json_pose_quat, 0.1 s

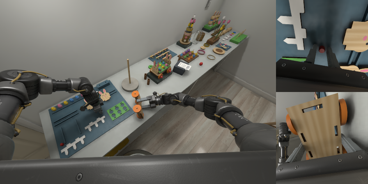R 503 -27 73, -8 98 -18, 2 -18 -98, 99. L 487 277 22, 0 0 -100, 91 42 0, 30. Base. Camera 124 -2 749, 59 -2 -81, -3 -100 0
{"right": {"position": [0.503, -0.027, 0.073], "rotation": [0.641, -0.766, -0.034, 0.024], "gripper": 0.099}, "left": {"position": [0.487, 0.277, 0.022], "rotation": [0.000, 0.540, 0.841, 0.003], "gripper": 0.030}, "base": [0.000, 0.000, 0.000]}

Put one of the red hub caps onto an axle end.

{"right": {"position": [0.502, -0.027, 0.074], "rotation": [0.643, -0.765, -0.034, 0.024], "gripper": 0.089}, "left": {"position": [0.487, 0.277, 0.023], "rotation": [0.001, 0.540, 0.841, 0.003], "gripper": 0.000}}
